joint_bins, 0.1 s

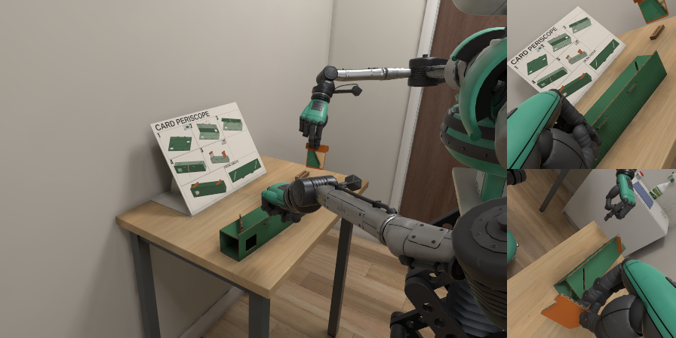R joints 76 66 -77 104 111 -66 -65, 447 -201 194, 9 -2 -100, -6 100 -2, 0, tips 15 39 124, 24 52 126, 7 53 125, -10 40 59, -20 37 55. L joints 19 71 -43 124 59 -25 6, 419 149 117, 18 -26 -95, -70 64 -31, 0, tips 22 -46 81, 17 -49 125, 6 -43 74, -10 -40 66, -20 -32 66. Torso joints 302. Base. Camera 195 815 530, 38 -84 -38, -91 -42 1

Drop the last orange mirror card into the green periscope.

129 125 124 139 103 142 170 0 128 128 128 128 128 128 128 128 128 128 128 128 128 128 128 128 128 128 128 128 128 128 0 128 128 128 128 128 128 128 128 128 128 128 128 128 128 128 128 128 128 128
